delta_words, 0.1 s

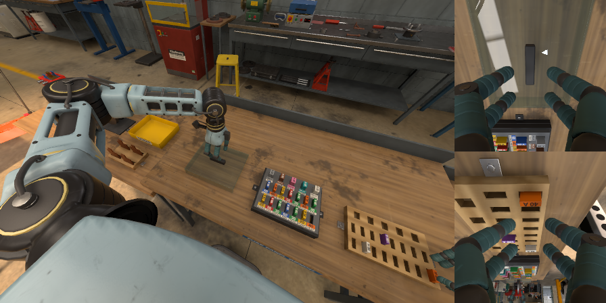R 566 503 -8, -42 89 19, -42 0 -91, 34, tips 18 -25 131, 19 25 131, -19 25 131, -19 -25 131. L -37 474 366, 0 100 0, 42 0 91, 38, tips 19 27 131, 19 -27 131, -19 -27 131, -19 27 131. Base. Camera 587, 0 79 61, 100 0 0

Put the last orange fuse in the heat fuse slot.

R right 6 down 11 near 2 tipright 1 close 1t500500500i500500500m500500500r500500500 L right 0 close 1t500500499i500500500m500500500r500500500 B500500500
